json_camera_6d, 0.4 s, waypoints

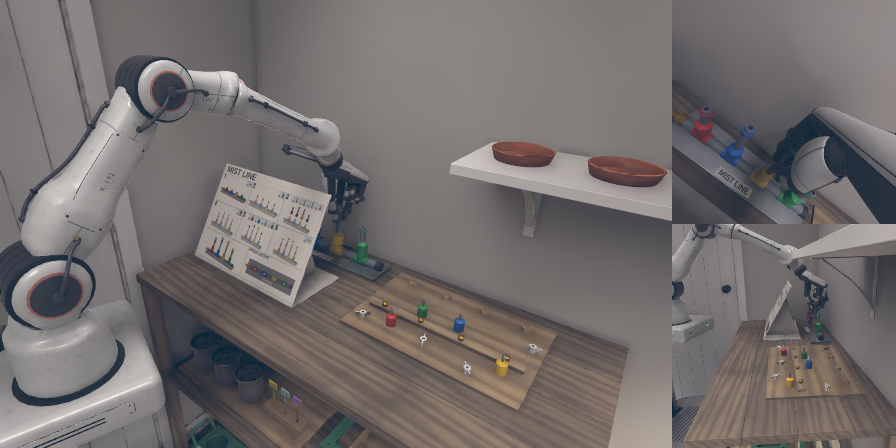R 6 -29 1244, -3 91 42, 54 -34 77, 5, tips 20 53 177, 33 79 178, 9 80 177, -14 58 81, -31 59 73. Base. Camera 639, 2 -91 -41
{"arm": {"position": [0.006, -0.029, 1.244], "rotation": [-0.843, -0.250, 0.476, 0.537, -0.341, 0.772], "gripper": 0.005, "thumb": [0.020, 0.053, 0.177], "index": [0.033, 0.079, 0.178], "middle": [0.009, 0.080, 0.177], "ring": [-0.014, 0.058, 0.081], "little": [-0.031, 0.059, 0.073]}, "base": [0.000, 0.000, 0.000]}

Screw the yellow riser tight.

{"arm": {"position": [0.006, -0.029, 1.245], "rotation": [-0.650, -0.334, 0.682, 0.759, -0.261, 0.596], "gripper": 0.000, "thumb": [0.024, 0.069, 0.172], "index": [0.032, 0.072, 0.175], "middle": [0.009, 0.074, 0.175], "ring": [-0.014, 0.060, 0.080], "little": [-0.031, 0.060, 0.072]}, "base": [0.000, 0.000, 0.000]}
